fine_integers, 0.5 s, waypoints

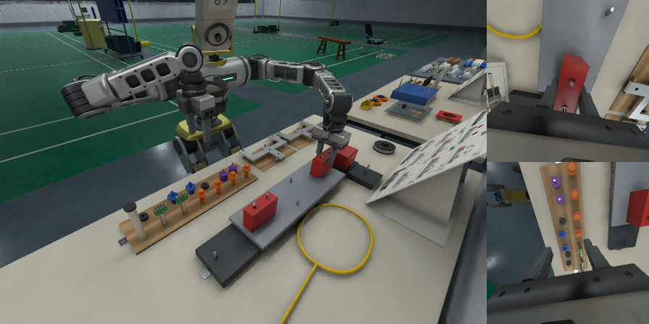R 329 -270 244, 0 0 -100, 100 9 0, 60. L 560 88 108, 0 0 -100, -100 -2 0, 36. Base. Camera 846 -560 559, -60 54 -58, 66 75 1
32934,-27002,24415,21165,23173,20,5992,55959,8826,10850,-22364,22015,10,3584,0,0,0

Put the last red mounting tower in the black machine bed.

32904,-27006,24425,21163,23171,23,5992,55916,8873,10243,-22364,22007,-12,2581,-5,0,2
